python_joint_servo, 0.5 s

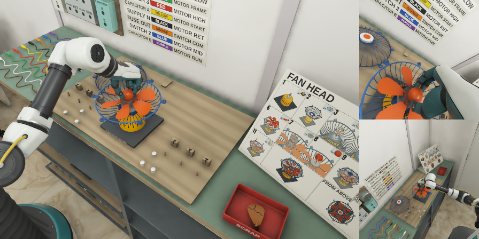R joints 13 42 103 28 -79 26, 488 -460 164, 0 0 -100, 95 -32 0, 26, tips 15 27 124, 23 69 126, 5 68 125, -10 40 59, -21 40 54. Torso joints 450. Base. Camera -34 -890 731, 62 29 -72, 44 -90 1
arm.servo_j([0.226, 0.735, 1.798, 0.493, -1.384, 0.455])
arm.gripper.move(0.026)
arm.move_thumb(0.015, 0.027, 0.124)
arm.move_index(0.023, 0.069, 0.126)
arm.move_middle(0.005, 0.068, 0.125)
arm.move_ring(-0.010, 0.040, 0.059)
arm.move_little(-0.021, 0.040, 0.054)
torso.move(0.450)
base.move(0.000, 0.000, 0.000)

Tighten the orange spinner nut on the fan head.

arm.servo_j([0.510, 0.336, 1.496, -0.331, -1.811, 1.158])
arm.gripper.move(0.011)
arm.move_thumb(0.018, 0.038, 0.121)
arm.move_index(0.023, 0.061, 0.124)
arm.move_middle(0.005, 0.062, 0.123)
arm.move_ring(-0.010, 0.041, 0.057)
arm.move_little(-0.022, 0.041, 0.051)
